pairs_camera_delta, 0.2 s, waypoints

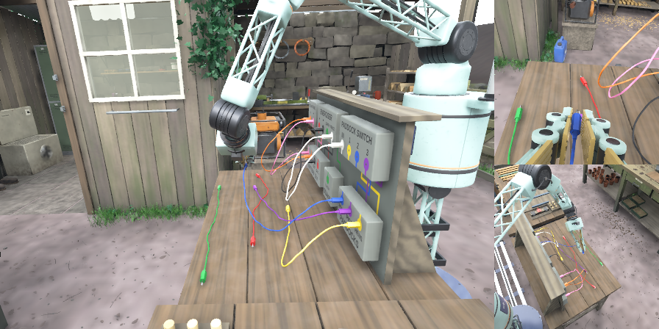R -5 -12 1072, 12 33 94, 99 2 -13, 13. Camera 494, -4 -95 -32

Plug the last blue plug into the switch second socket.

position x=+8 y=-12 z=-63 rotation rx=-0.9 ry=+14.0 rz=+4.1 grip=-13
